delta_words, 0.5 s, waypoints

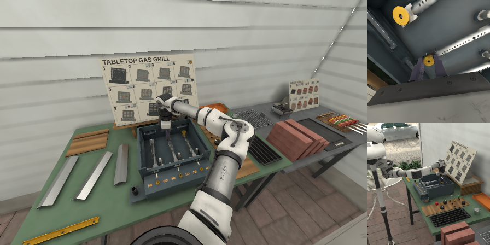R -93 506 532, 0 100 1, 4 1 -100, 26. Base. Head -19 38. Camera 1441, 0 62 79, 100 0 0

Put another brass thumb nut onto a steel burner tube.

R down 3 near 1 cw 28 close 25 B500500500
